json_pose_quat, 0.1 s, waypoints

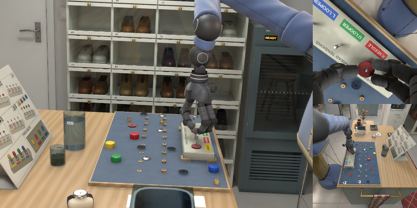R 523 -115 75, 0 0 -100, -63 78 0, 23, tips 0 -23 158, 15 22 160, -15 22 160. Camera 563 1376 610, 6 -96 -29, -100 -8 4
{"arm": {"position": [0.523, -0.115, 0.075], "rotation": [0.002, 0.333, -0.943, 0.002], "gripper": 0.023, "thumb": [0.000, -0.023, 0.158], "index": [0.015, 0.022, 0.160], "middle": [-0.015, 0.022, 0.160]}}

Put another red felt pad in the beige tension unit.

{"arm": {"position": [0.523, -0.115, 0.064], "rotation": [0.003, 0.327, -0.945, 0.005], "gripper": 0.008, "thumb": [0.000, -0.019, 0.157], "index": [0.015, 0.019, 0.158], "middle": [-0.015, 0.019, 0.158]}}
